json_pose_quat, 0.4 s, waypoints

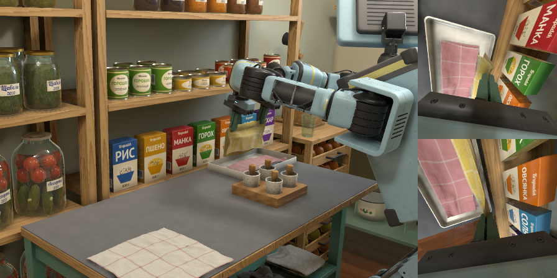R 660 -96 161, 26 1 -97, 96 2 26, 2. L 658 84 162, 26 0 -97, 97 0 26, 2. Base. Camera -481 1490 575, 65 -72 -25, -74 -67 3
{"right": {"position": [0.660, -0.096, 0.161], "rotation": [0.091, 0.695, 0.707, 0.096], "gripper": 0.002}, "left": {"position": [0.658, 0.084, 0.162], "rotation": [0.091, 0.700, 0.703, 0.091], "gripper": 0.002}, "base": [0.000, 0.000, 0.000]}

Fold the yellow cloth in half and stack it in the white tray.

{"right": {"position": [0.673, -0.084, 0.137], "rotation": [0.098, 0.691, 0.709, 0.100], "gripper": 0.004}, "left": {"position": [0.668, 0.096, 0.138], "rotation": [0.099, 0.694, 0.706, 0.101], "gripper": 0.003}}
